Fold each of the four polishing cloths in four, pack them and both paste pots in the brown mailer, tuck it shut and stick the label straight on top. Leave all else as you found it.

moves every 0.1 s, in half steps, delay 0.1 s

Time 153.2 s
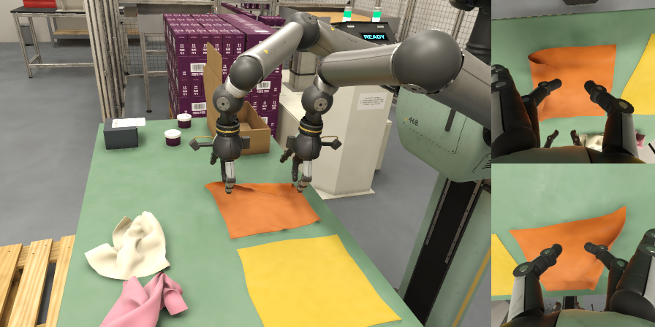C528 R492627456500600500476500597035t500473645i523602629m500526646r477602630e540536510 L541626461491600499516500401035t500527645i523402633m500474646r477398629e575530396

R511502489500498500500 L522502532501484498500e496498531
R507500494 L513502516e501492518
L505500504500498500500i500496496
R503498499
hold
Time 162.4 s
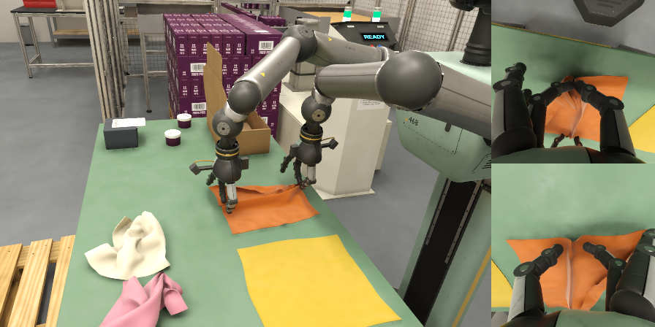C528 R491641452500600500465500594030t500475644i523601630m500523647r477601630e538544505 L545635472496599509534510407000t500511643i523422645m500495643r477422645e571538399

R503506499m500498499
Rt500505499i500499500m500492498r500499500
Rt500509498i500496503m500486496r500496503
Rt500509497i500494505m500486495r500494505
Rt500507499i500494504m500492498r500494504
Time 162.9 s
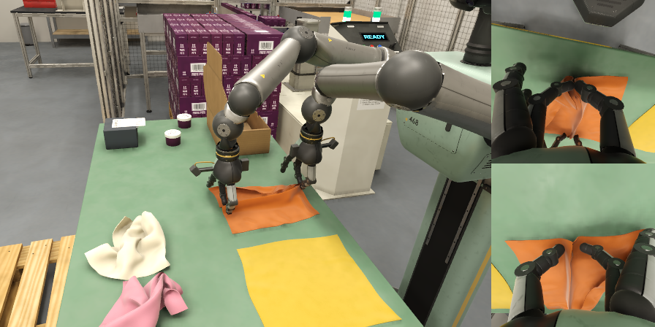C528 R491641452500600500465500594019t500479644i523598633m500516645r477598633e538545505 L545635472496599509534510407000t500511643i523422645m500495643r477422645e571539399

Rt500496503i500508493m500507504r500508493
Rt500497503m500506505 L503498499
Rt500499502m500502503 Le502494501
Rt500501501m500498501
Rt500502501m500497501
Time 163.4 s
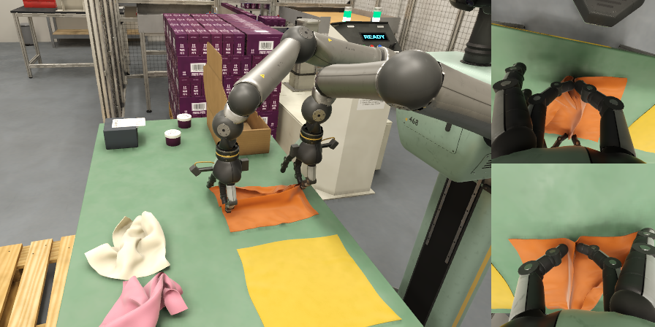C528 R491641452500600500465500594011t500483644i523599632m500512646r477599632e538545505 L545635472496600509534510407000t500511643i523422645m500495643r477422645e571538399

Rt500503501m500497501
Rm500497501
Rt500503501m500496501
Rt500504500m500496500
Rt500504500m500495500
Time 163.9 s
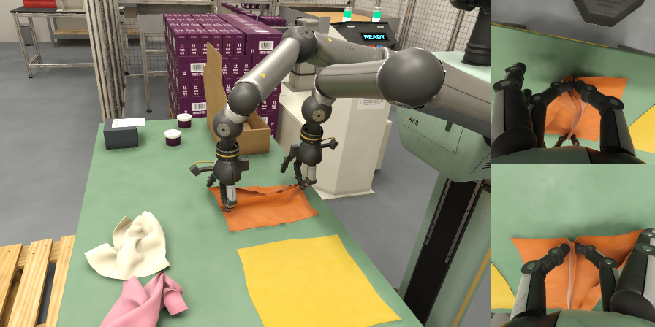C528 R491641452500600500465500594004t500486645i523600632m500508646r477600632e538544505 L545635472496599509534510407000t500511643i523422645m500495643r477422645e571538399

Rt500505500m500495500
Rt500503499m500495498
Rt500514494i500501499m500479489r500500499
Rt500524487i500498502m500465477r500497502
Rt500528483i500494504m500460470r500495504
Rt500528484i500493505r500495504
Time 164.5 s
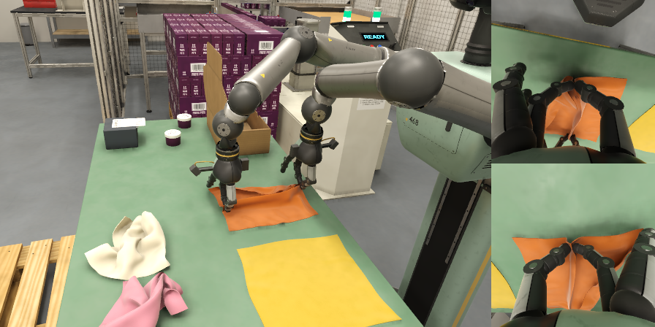C528 R491641452500600500465500594000t500488645i523597634m500505646r477594636e538544505 L545635472496599509534510407000t500511643i523422645m500495643r477422645e571538399

Ri500494505m500461471r500497502
Ri500493504r500498502
Ri500493504r500498501
Ri500494504r500498502
Ri500493504
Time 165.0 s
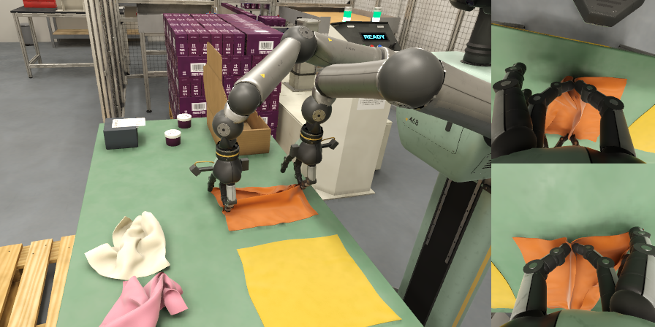C528 R491641452500600500465500594000t500488645i523587641m500505646r477589640e538544505 L545635472496599509534510407000t500511643i523422645m500495643r477422645e571538399

hold
Ri500497501
Ri500498501r500498501
Ri500497501
Rr500497501
Rr500497501
Ri500499500r500497502
Rr500495503
hold
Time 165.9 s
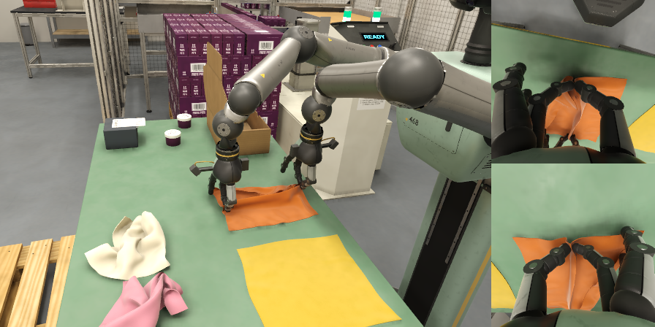C528 R491641452500600500465500594000t500488645i523578645m500505646r477584642e538544505 L545634472496599509534510407000t500511643i523422645m500495643r477422645e571538399

Rr500499500
Rr500500499
Rr500499500
R504500501r500497501
R504494501504500501500 L500496500
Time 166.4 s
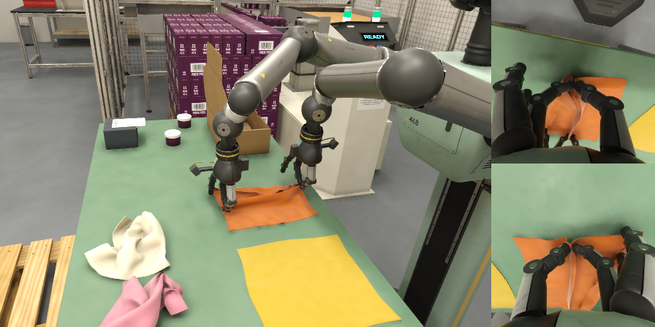C528 R491641452500600500465500594000t500488645i523578645m500505646r477581644e538544505 L545635472496599509534510407000t500511643i523422645m500495643r477422645e571538399

R504484501506500502500 L500492500
R506472500507500503500 L501490498
R506468500507500503500 L501490496498498499500
R506468500507500503500 L501492498
R504474501507500503500 L500494500498500499500
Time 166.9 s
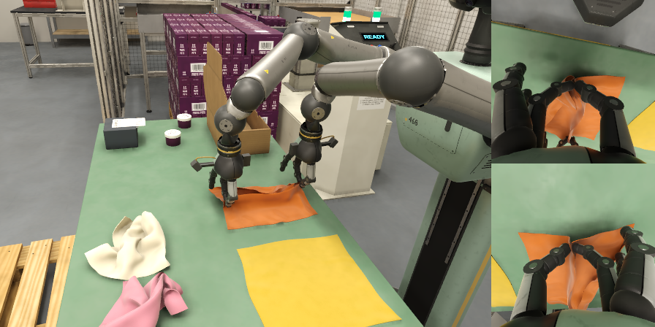C528 R492636452498600504465495593000t500488645i523578645m500505646r477578645e539541503 L545633472497600509535510407000t500511643i523422645m500495643r477422645e571537399

R502480501 L501494498
R502488501
R504494501502500501500
hold
R503500499
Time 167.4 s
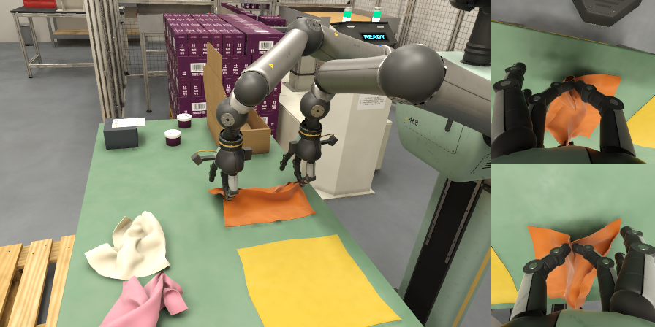C528 R492632452497600508465491593000t500488645i523578645m500505646r477578645e541538501 L544632472497600508535509407000t500511643i523422645m500495643r477422645e572536400

R503500499
hold
hold
R503490499 L502490501
R503476499 L503478499
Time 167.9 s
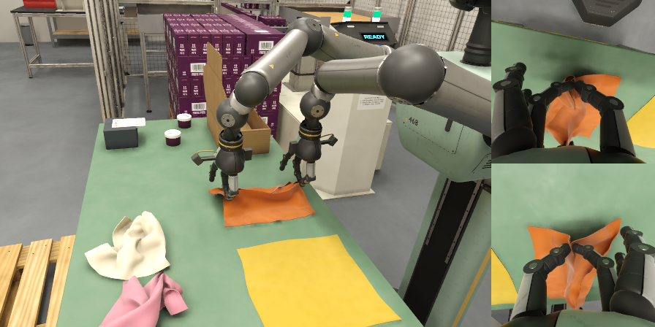C528 R492632452497600508465491593000t500488645i523578645m500505646r477578645e541538501 L544631472497600508535509407000t500511643i523422645m500495643r477422645e572536400

R504462500498502499500 L503462497500502500500
R506450502 L504448495498502499500
R505442504498504499500 L505442493498504499500
R505442504498506499500 L507444492498506499500
R503446508496512499500 L510446487496512499500
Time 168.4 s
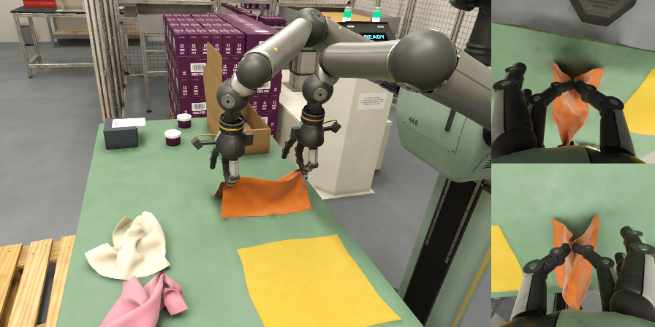C528 R492620452497600507467493594000t500488645i523578645m500505646r477578645e543533502 L545620470498600507532508406000t500511643i523422645m500495643r477422645e574530399

R504448512496518499500e513470505 L513448479496518499500e526452495
R505454519496524499500e512470509 L514454475496522499500e535444494
R508460523498528499500e509476514 L517460473496526499500e532452489
R510472523498528499500e506482517 L518472471496528499500
R507480525498528499500e503486520 L514482471498528499500
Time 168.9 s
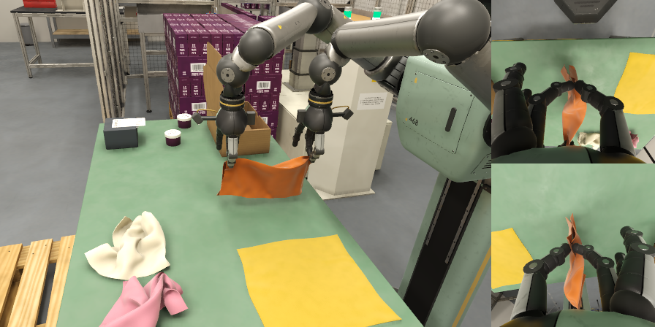C528 R494607458499600504490496599000t500488645i523578645m500505646r477578645e546523508 L549607463500600504510504401000t500511643i523422645m500495643r477422645e583516395

R509490525500526500500 L511490472500528500500
R513494527500528500500 L511494472500528500500t500477487
R517496526500528500500 L513496473500528500500
R519494527500528500500e505488526 L512496475500528500500
R519496527500528500500e507486525 L510498476500526500500
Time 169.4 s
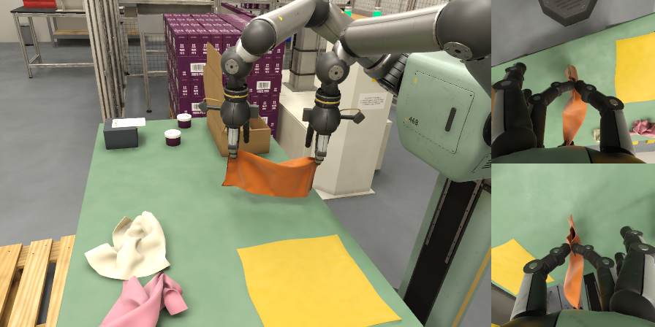C528 R497606465501600503516497599000t500488645i523578645m500505646r477578645e547521517 L551606456501600504484504401000t500511643i523422645m500495643r477422645e586514389

R519496527500528500500 L510498474500526500500
R522496526500528500500 L508498475498528499500
R524498527500528500500 L505498476498528499500
R526498527500528500500e506490528 L505498476500528500500
R526496527501528498500e509486525 L504498478500528500500
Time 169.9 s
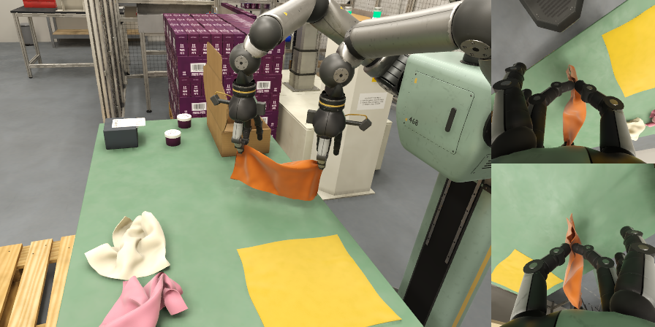C528 R502606472501600503541497591000t500488645i523578645m500505646r477578645e548519527 L553606449502600503459503409000t500511643i523422645m500495643r477422645e589512384

R527496524500528500500 L503496477500528500500
R527498524500526500500 L502498479500528500500
R529498525500526500500 L499500480500528500500
R530498523500528500500e508496529 L499500480500528500500
R530498521500528500500e513488522 L499498482500526500500
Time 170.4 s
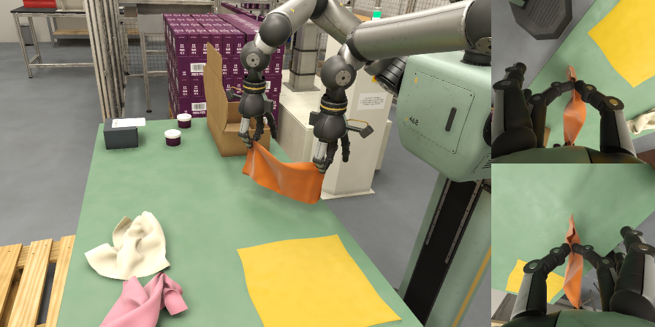C528 R509605479502600502564497577000t500488645i523578645m500504646r477578645e550517537 L552605444502600502436503423000t500511643i523422645m500495643r477422645e592511381

R533498520501528498500e512492524 L497498481500526500500
R535498520501528498500 L496500483500528500500
R535500520501528498500 L495500485500528500500
R533500520500528500500 L493500486500528500500
R536500519500528500500 L492502488500528500500
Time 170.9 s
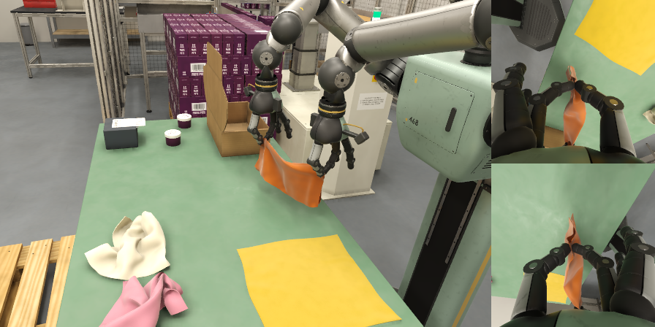C528 R517606484503600502580496559000t500488645i523578645m500504646r477578645e552517544 L551606440503600502420504440000t500511643i523422645m500495643r477422645e593510380

R537500515501526498500 L492502488502528501500
R538500513503526499500e509496516 L492500488501526498500
R538500513503528499500e516486515 L491502490501526498500
R538502513501528498500e514490519 L490502492500528500500
R532502511501524498500e508500518 L491502494500524500500
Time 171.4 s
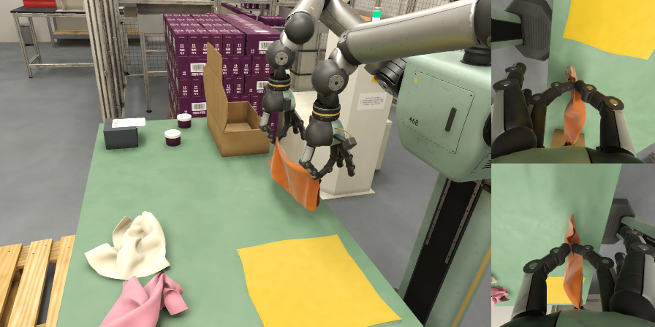C528 R527606488504600502593495536000t500488645i523578645m500504646r477578645e555516551 L547606437505600502407505463000t500511643i523422645m500495642r477422645e593510381

R526500506500518500500e504504512 L494500498500518500500
R516498502500510500500e501502507 L497500497500510500500
hold
L503500499
hold
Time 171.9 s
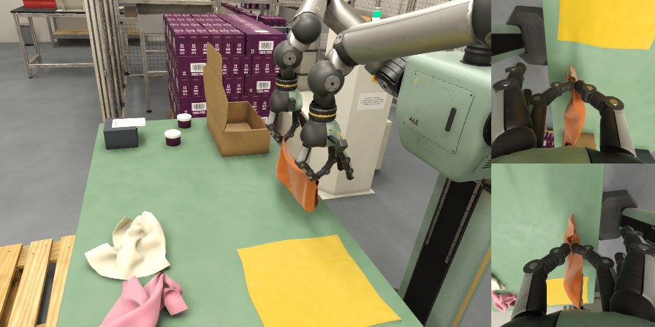C528 R531607489505600502597495526000t500488645i523578645m500504646r477578645e556516555 L546607436505600501403505474000t500511643i523422645m500495642r477422645e593509383

hold
hold
hold
hold
L503498499
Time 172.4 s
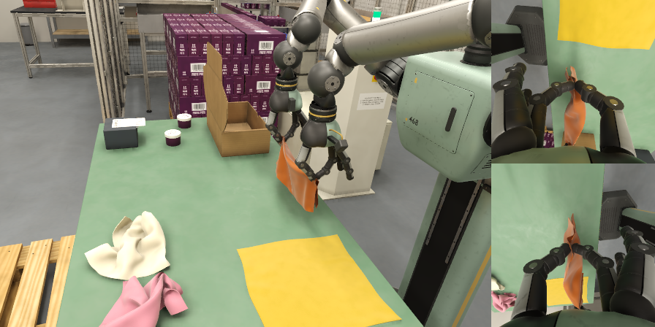C528 R531607489505600502596495526000t500488645i523578645m500504646r477578645e556516554 L546607436505600501403505474000t500511643i523422645m500495642r477422645e593509383

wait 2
R500506500501500498500 L501504498501500498500
R496514499501500496500 L497512497501500496500
R493522497500500494500 L491522494502500494500
R488526497501500492500 L490526494503500493500
R486526497503500493500 L488528493503500493500
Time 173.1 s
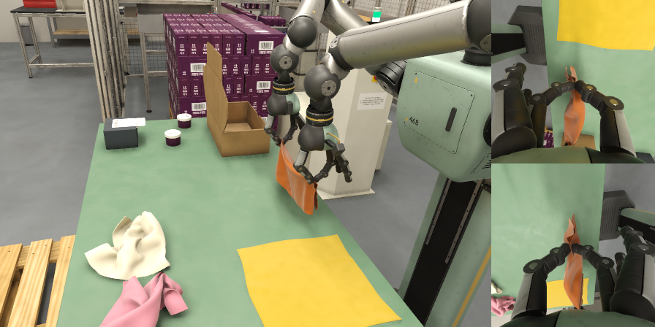C528 R530611489509600502596491526000t500488645i523578645m500504646r477578645e553519552 L544610436508600502404509474000t500511643i523422645m500495642r477422645e590512383

R484526496502500494500 L486528492503500493500
R484524496501500496500 L483524493502500494500
R483522495501500496500 L481522493501500496500
R481522494501500496500 L481522493501500496500
R479522494501500496500 L481522493501500496500
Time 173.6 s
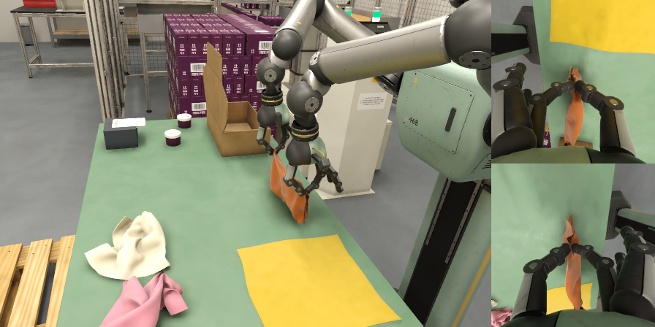C528 R524618488514599504595485526000t500488645i523578645m500504646r477578645e549522546 L539618434514599504404515474000t500511643i523422645m500495642r477422645e585518385

R479522494501500496500 L480522492501500496500
R480522492501500496500 L479520494
R480520492 L479520494499500497500
R479520494501500498500 L480520492500500496500
R479520494499500497500 L479520494
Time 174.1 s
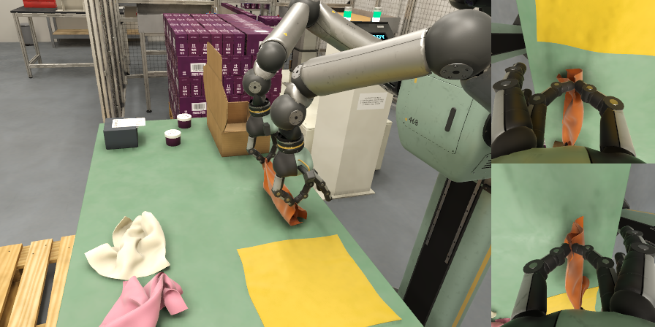C528 R518624487518598505595481526000t500488645i523578645m500504646r477578645e545526540 L533624432518598504405519474000t500511643i523422645m500495642r477422645e580523390

R480520492500500496500 L479520494501500498500
R480520492 L480520492
R479520494503500499500 L478520491501500498500
R477520493501500498500 L477520493501500496500
R477520493501502498500 L477520493
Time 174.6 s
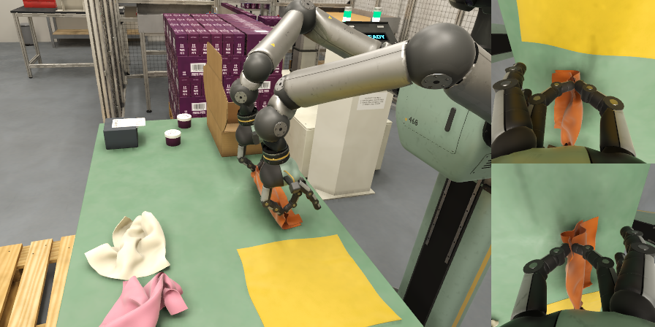C528 R512629485521598506594478526000t500488645i523578645m500504646r477578645e542530534 L527629431521598505406521475000t500511643i523422645m500495642r477422645e577527393

R477518493501500498500e491514464 L477520493501500498500
R479518494501500498500e490514460 L478518491e481536520
R478518491501500498500 L478518491501500498500
R478518491 L477518493
R477518493501500498500 L477518493e481542527
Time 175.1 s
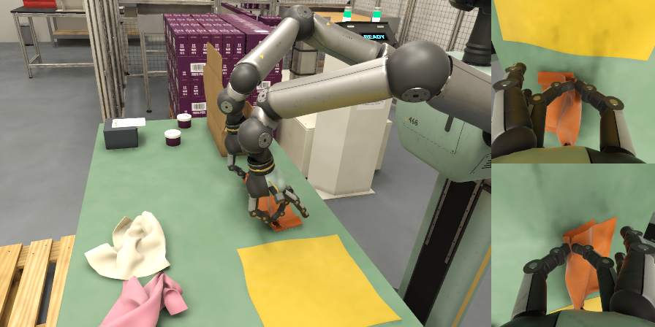C528 R505635483523597506594476525000t500488645i523578645m500504646r477578645e540534526 L520635429523597506406524475000t500511643i523422645m500495642r477422645e572535398

R477516493 L479516494501500498500
R483514493 L483514493
R489508496500500500500 L487508495
R496502499
hold
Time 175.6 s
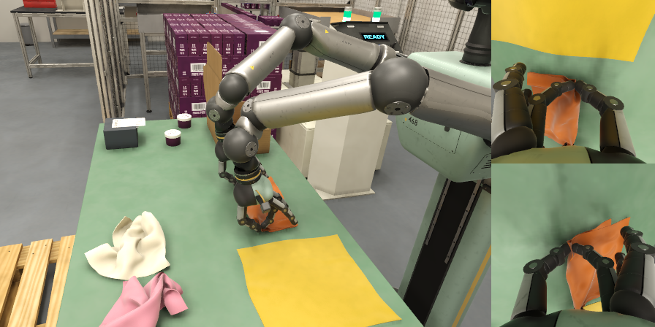C528 R499639481525597507593474525000t500488645i523578645m500504646r477578645e538538519 L514639427525597506407526475000t500511643i523422645m500495642r477422645e569543404

hold
hold
R498500499 L499500497
R496500499 L495500496
R493500497499500502500 L493500495499500502500
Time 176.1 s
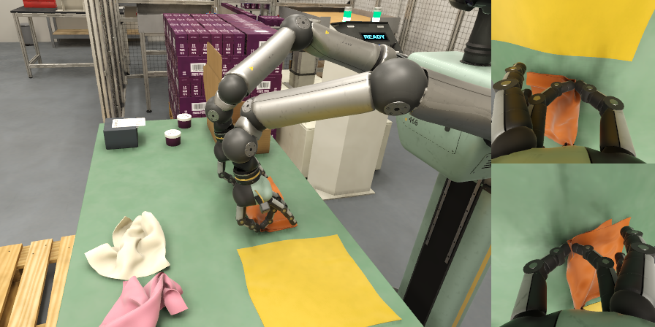C528 R498639481525597506593475525000t500488645i523578645m500504646r477578645e538539518 L513639427524597506407525475000t500511643i523422645m500495642r477422645e569543405

R489500496500500504500 L491500496500500504500
R487500495500500504500 L489500496500500504500
R487500495499500504500 L488500493499500504500
R487500495499500504500 L487500495499500504500
R488500497499500504500 L489500496499500504500
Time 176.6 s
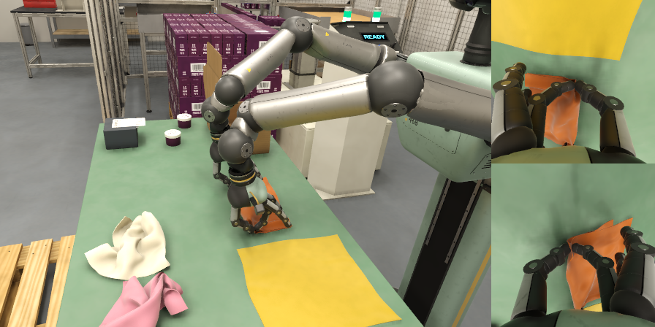C528 R494640480522597506594477525000t500488645i523578645m500504646r477578645e538540516 L509640426522597506406523475000t500511643i523422645m500495642r477422645e568544406

R488498497499500504500e495518491 L490500494499500504500
R488498497500500504500e495522491 L490500494500500504500
R491500496e497518490 L491500496500500504500
R495498496499502502500e497514490 L495498496
L499498497
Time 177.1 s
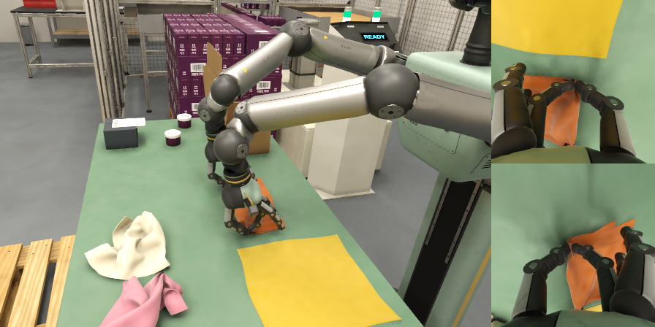C528 R490640480519598505595480526000t500488645i523578645m500504646r477578645e537543515 L505640425519598505405519475000t500511643i523422645m500495642r477422645e568546408

R502498501
hold
hold
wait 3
L507496499
hold
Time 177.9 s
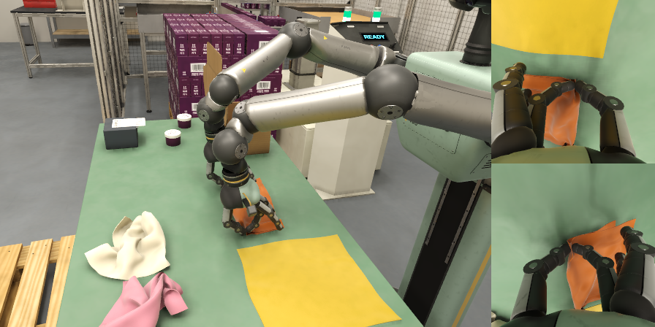C528 R490640479519598505595481525000t500488645i523578645m500504646r477578645e537543515 L505640424518598505405519475000t500511643i523422645m500495642r477422645e568546408

hold
hold
R506490500499500502500 L506492500499500502500
R508480501500500504500 L508480501499500504500
R512466503500500506500 L513468501498500506500e504488484
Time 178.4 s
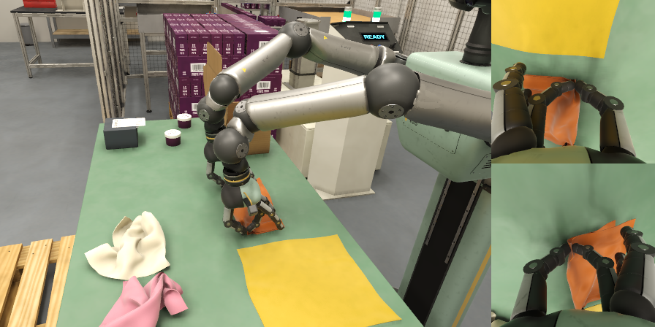C528 R490639479518598505595481525000t500488645i523578645m500504646r477578645e537542516 L505639425518598505405519475000t500511643i523422645m500495642r477422645e568545407

R514460503497500507500 L515460500499500508500e506478479
R511456504497500507500 L515456500499500508500e509472478
R512456503499500508500 L514456501497500507500e513468484
R512456503499500508500 L513458501498500506500
R510456502497500507500 L511458500500500506500
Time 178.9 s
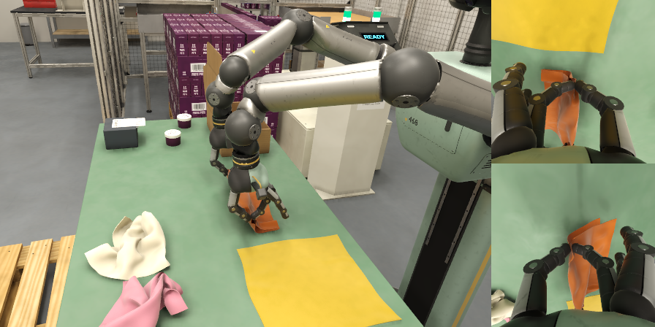C528 R493628480511599503596489525000t500488645i523578645m500504646r477578645e540533526 L508628425511599502404511474000t500511643i523422645m500495642r477422645e572535399

R508456501497500507500 L511456500499500508500
R507456503499500508500 L509456499499500508500
R506454502499500508500 L507456499496500509500
R504456501499500508500 L505456498496500509500
R503456499499500508500 L504456500499500508500
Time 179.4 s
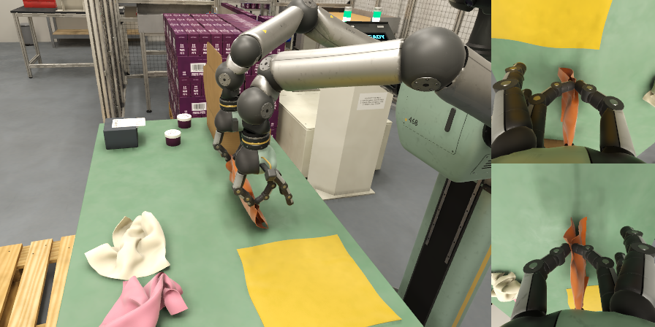C528 R494617481503600501597497526000t500488645i523578645m500504646r477578645e544526532 L509616425503600500403503474000t500511643i523422645m500495642r477422645e577526395

R503458499497500507500 L503458499499500508500
R504464501497500507500 L503466497497500507500
R504474501500500506500 L504474500
R503486499 L504486501499500502500
hold
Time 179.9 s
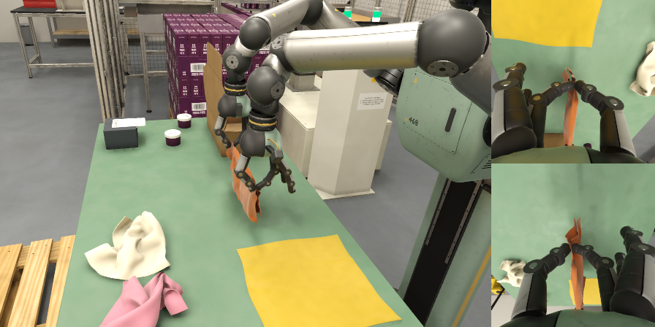C528 R494608481497600499597503526000t500488645i523578645m500504646r477578645e546523536 L510608425497600499403497474000t500511643i523422645m500495642r477422645e580522393

hold
hold
hold
hold
hold
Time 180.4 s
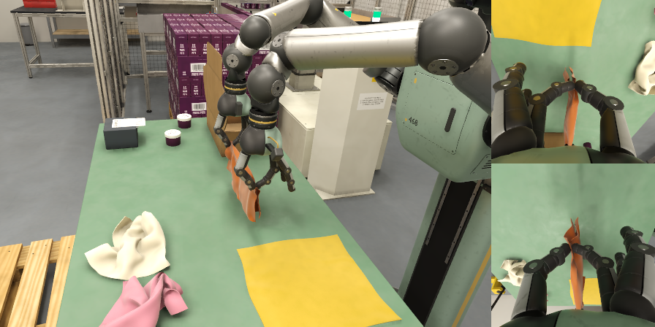C528 R494608481497600499597503526000t500488645i523578645m500504646r477578645e546522535 L509607425497600499404497474000t500511643i523422645m500495642r477422645e580521393

hold
hold
hold
hold
hold
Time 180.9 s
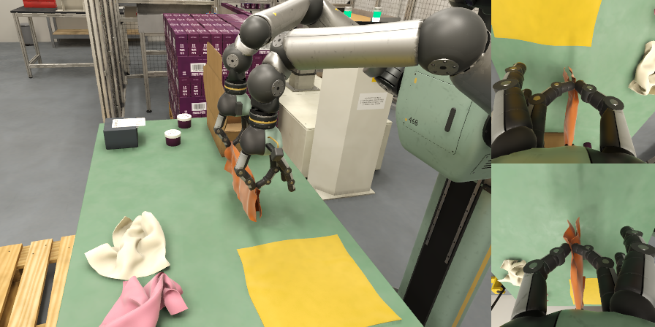C528 R494608481497600499597503526000t500488645i523578645m500504646r477578645e546522535 L509607425497600499404497474000t500511643i523422645m500495642r477422645e580521393

hold
hold
hold
hold
hold
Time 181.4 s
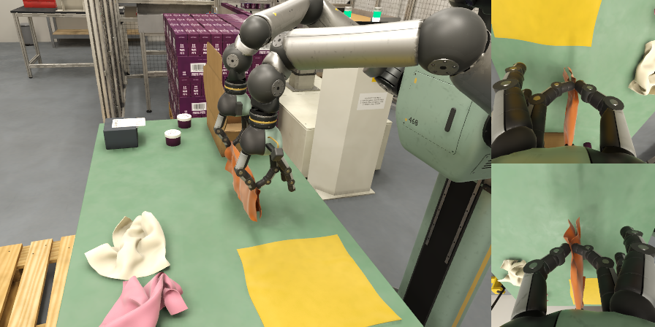C528 R494608481497600499597503526000t500488645i523578645m500504646r477578645e546522535 L509607425497600499404497474000t500511643i523422645m500495642r477422645e580521393

hold
hold
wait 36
R506504500 L505506498
R508512501499500502500 L509512499501500503500
R512520503 L513520501
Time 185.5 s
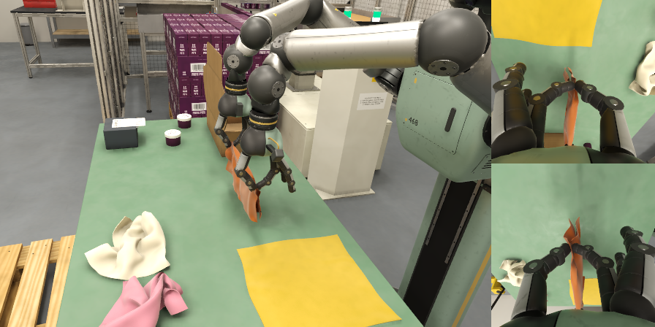C528 R494609481497600499596503526000t500488645i523578645m500504646r477578645e546522536 L510609425497600499403496474000t500511643i523422645m500495642r477422645e580522393

R518524503499500502500 L516524502499500502500
R520524504499500504500 L520528504499502504500
R521524506 L522526504
R524524505499502502500 L524522505
R524522505 L526522506499500502500m500529481
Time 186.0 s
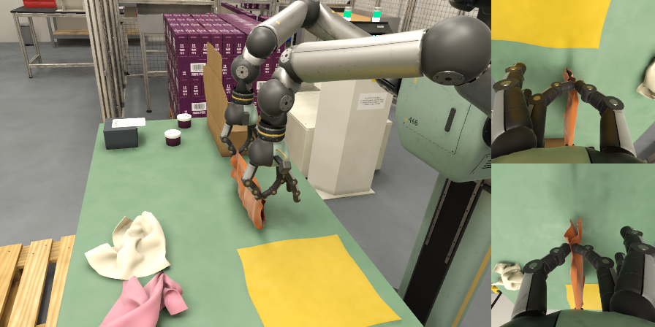C528 R499617483494600499596506526000t500488645i523578645m500504646r477578645e545526542 L515616426494600498403494475000t500511643i523422645m500495642r477422645e580524387

R526522506499500502500 L526522504
R526520504 L526522504
R526520506499500502500e500504511 L526522506501500503500
R526522506 L526522506
R526520504499500502500 L526522504
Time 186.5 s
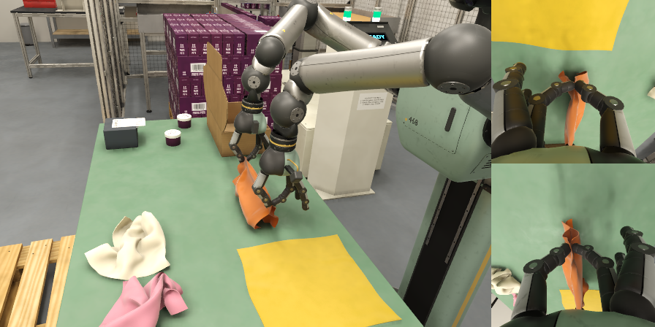C528 R505623484493600498596507526000t500488645i523578645m500504646r477578645e546528546 L521623428492600498404492474000t500511643i523422645m500495642r477422645e580526382

R527522507 L526522504
R526522506 L526522506499500502500
R526522506 L526522506
R526520506499500502500 L528522505
R526518506 L528520505
